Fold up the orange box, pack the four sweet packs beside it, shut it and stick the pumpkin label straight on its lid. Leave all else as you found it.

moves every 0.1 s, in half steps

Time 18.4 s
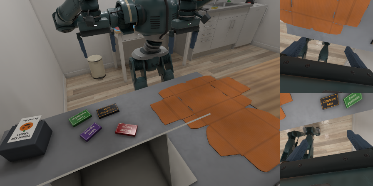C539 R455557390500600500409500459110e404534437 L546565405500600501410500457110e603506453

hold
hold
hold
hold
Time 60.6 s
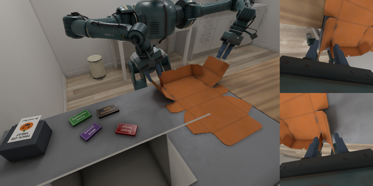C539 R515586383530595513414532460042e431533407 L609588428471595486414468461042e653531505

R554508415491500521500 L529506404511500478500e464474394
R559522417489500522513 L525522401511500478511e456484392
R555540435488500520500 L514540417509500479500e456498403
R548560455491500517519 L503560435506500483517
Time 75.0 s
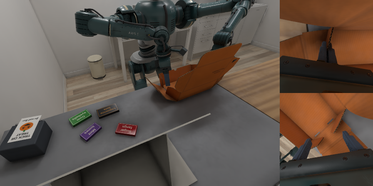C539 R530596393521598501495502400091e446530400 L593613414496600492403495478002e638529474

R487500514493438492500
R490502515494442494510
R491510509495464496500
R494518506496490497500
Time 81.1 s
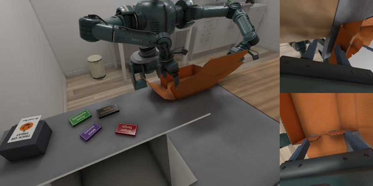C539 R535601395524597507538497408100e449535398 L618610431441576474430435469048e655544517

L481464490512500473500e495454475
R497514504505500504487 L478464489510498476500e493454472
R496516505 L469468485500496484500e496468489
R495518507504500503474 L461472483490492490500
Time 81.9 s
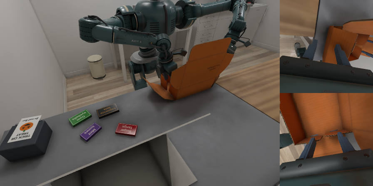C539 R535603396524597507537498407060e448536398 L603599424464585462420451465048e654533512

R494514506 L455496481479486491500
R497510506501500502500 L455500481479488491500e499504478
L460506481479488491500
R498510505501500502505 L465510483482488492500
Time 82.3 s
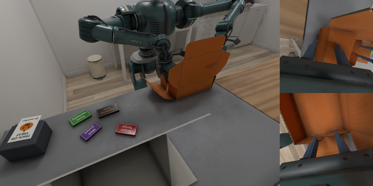C539 R534604397524597507537497407047e448535398 L594598420474580446420451465049e653532507

L478506489488492495500
L491504496495496498500
L499500498
hold
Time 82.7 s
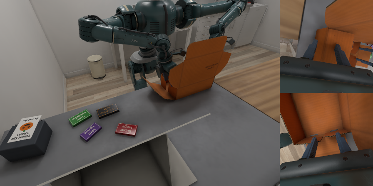C539 R534603397524597506537497407051e448535399 L591599419478577441421450465048e653534504

hold
L486514496495498496503
L471528493491496489506
L467538491495496482500
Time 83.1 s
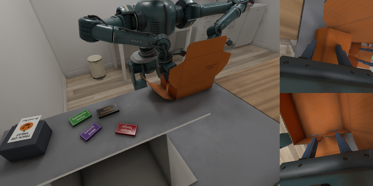C539 R534603397524597506537497407051e448535399 L589602419481576438419452465054e652536500

L475542491502498478500e480512431
L487546493510498472500e471496422
L496546497514498467491
L503540501515500464500
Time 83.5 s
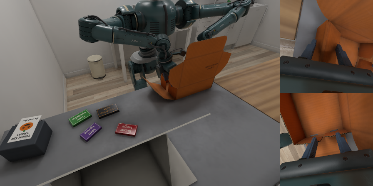C539 R534603397524597506537497407051e448535399 L585610417497581441412470463054e647536485

L508534502516500466477
L512526505515500469500
L512518505512500473490
L509510504508500482490
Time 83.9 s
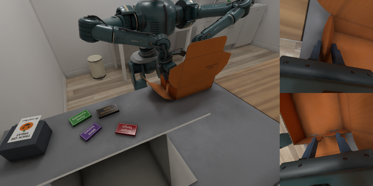C539 R534603397524597506537497407051e448535399 L587616418516585449408494461028e640535474

L508500502504500491479e490486490
L511496503504500495500
L508494502503500496500
hold
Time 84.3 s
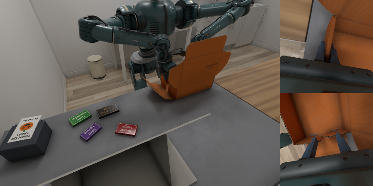C539 R534603397524597506537497407051e448535399 L589615419520585451408500461010e639533473

hold
hold
hold
hold
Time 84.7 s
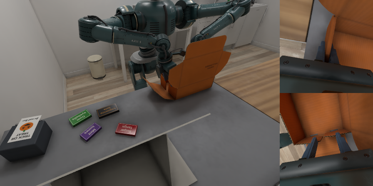C539 R534603397524597506537497407051e448535399 L589615419521585451408500461009e639533473

hold
hold
hold
L502500499
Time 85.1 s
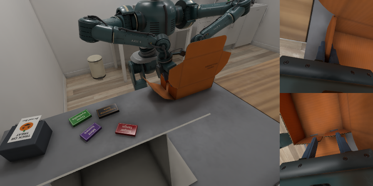C539 R534603397524597506537497407051e448535399 L589615419521585452408500461009e639533473

L502506499
L502512499
L500516500
L500520500
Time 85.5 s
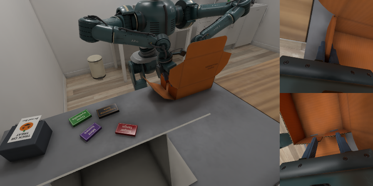C539 R534603397524597506537497407051e448535399 L589616419521585451408500461009e639534473

R498510501504500503500 L500528500
L500536500
R499512503 L500540500
R499512503 L500540500
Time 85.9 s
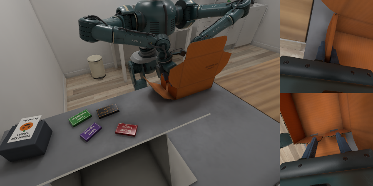C539 R534603397524597507537497407051e448536398 L589617419521584450408500461009e639535472

L500540500
L500536500
L500520500
L499506498
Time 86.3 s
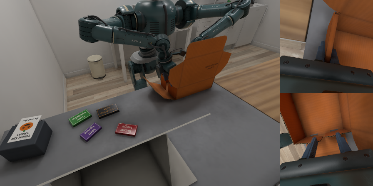C539 R534603397524597507537497407051e448536399 L589618419521585452408500461009e639536472

L499504498
L499502498
Le495494496
hold
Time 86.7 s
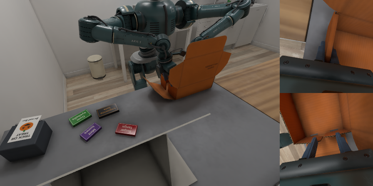C539 R534603397524597507538497407051e448536399 L589618419520585452408500461009e639535472

hold
R494492506497500515500
R488474507491498530500
R487460505489500534500e548450496
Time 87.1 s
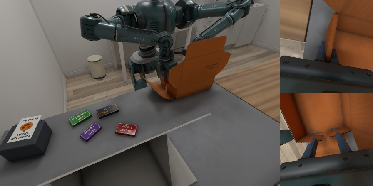C539 R533601398514599504538499408051e452532398 L589618419520585452408500461009e639535472

R481458499489510526497e533452502
R472464490488536511500
R463470482486564496500
R454474475486582487500
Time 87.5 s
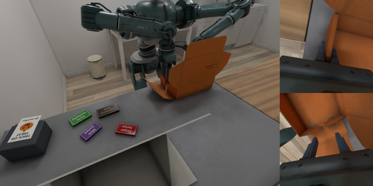C539 R527593396504600494515494401048e452525400 L589618419520585452408500461009e639535472

R451478470487586484500e435494527
R448484467503580485500e431504529
R444490465521570484500
R440496462531564483500
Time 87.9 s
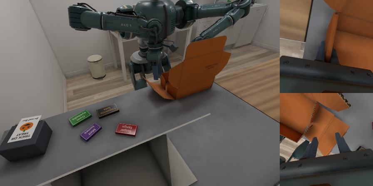C539 R516589390511599492457497410048e437526406 L589618419520585452408500461009e639535472

R437502461537562480500
R437504461538562479500
R439506460538562479500
R447514466536556478500
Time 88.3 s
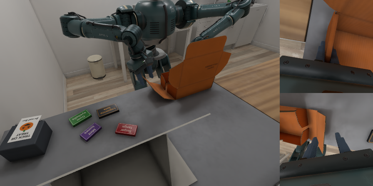C539 R503590382527596511425528441048e424535413 L589618419520585452408500461009e639535472

R459528475535548472500
R482552487534528458500
R501572497529510450500
R516580505522502453500e500530500
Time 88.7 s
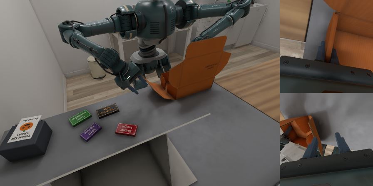C539 R498600378556579525427561469048e417543418 L589618419520585452408500461009e639535472

R527572512515500464500e509522488
R536546516504500486500
R540518519497500506500
R536488515490500519500
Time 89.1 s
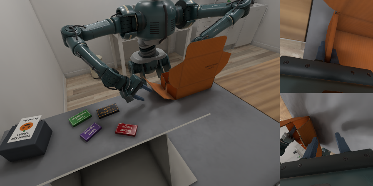C539 R505610381565570528435571472048e420546415 L589618419520585452408500461009e639535472

R525472511488500527500
R520462507487500530500
R520462507486500528500
R527466512486504517500
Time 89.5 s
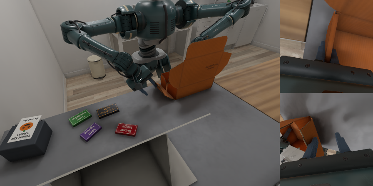C539 R510603383550584521423554467048e423540413 L589618419520585452408500461009e639535472

R536470516484508504500
R543476520482510496500e501482502
R547480519479512491500
R547486519478514489500
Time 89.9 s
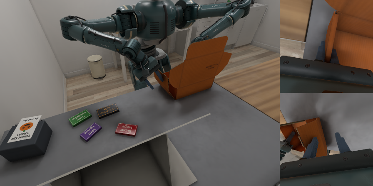C539 R518598387551586506420550466048e423537413 L589618419520585452408500461009e639535472

R547490519478514489500
R547496522479514491500
R546500520479514491500
R543504520479512491500
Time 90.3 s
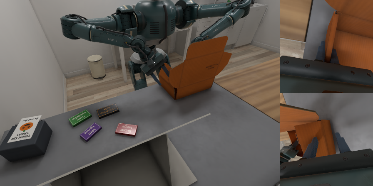C539 R528596391556582487420549466048e426535411 L589618419520585452408500461009e639535472

R540510519479512491503
R537520518482512492500e536504473
R536528515482510496503
R529536511485506506500
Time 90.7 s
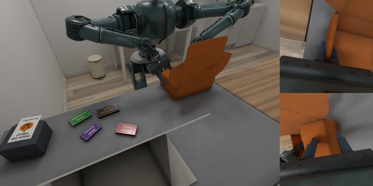C539 R536600395558576470419548466054e433536406 L589618419520585452408500461009e639535472

R521542509486502517500
R512544505485500527500
R504544500483500532491
R497542495484500536500e583486472
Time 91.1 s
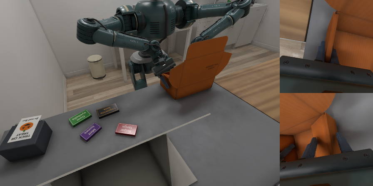C539 R539608396545580462413531462049e447537399 L589618419520585452408500461009e639535472

R492536493485500536483
R487526493486500533500
R485518494488500527490
R488510495494502517485
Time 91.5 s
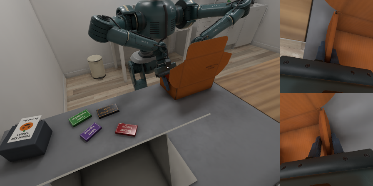C539 R537614395526584453409506460027e461535395 L589618419520585452408500461009e639535472

R491500496496502509479
R490496494498500505500
R493496495498498505500
R496496497
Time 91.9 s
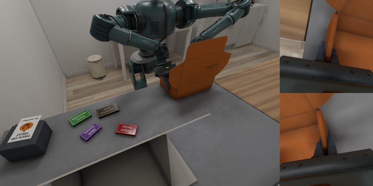C539 R535614394521585451408501461009e462534395 L589618419520585452408499461009e638535472

hold
R499498498500500500500
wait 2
R500504500
R500510500
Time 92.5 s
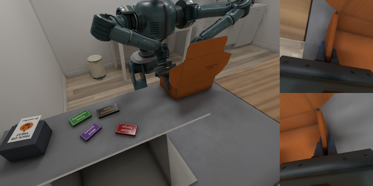C539 R535614394521585451408500461009e463533395 L589618419520585452408499461009e638535472

R499516498
R497524499
R497532499e505516497
R497538499e510516497
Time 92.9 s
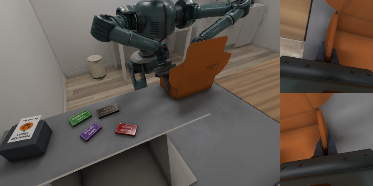C539 R535614394521584450408500461009e463534395 L589618419520585452408499461009e638535472

R498542501
R500542500
hold
R497530499503498501506
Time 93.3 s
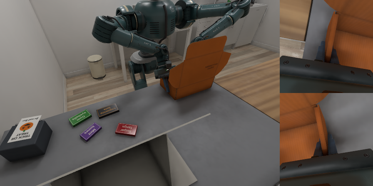C539 R536617394521585451408500461009e464535395 L589618419520585452408499461009e638535472

R497516499
R497502499
R498498497
hold
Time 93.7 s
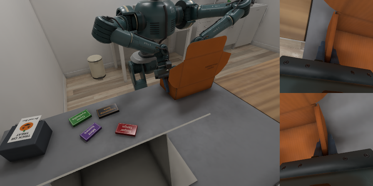C539 R535617395521585452408500461009e463535395 L589618419520585452408499461009e639535472

hold
hold
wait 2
R499498498499498498510 L504502500499500498507
R499496498499498498516 L504500500499500498516
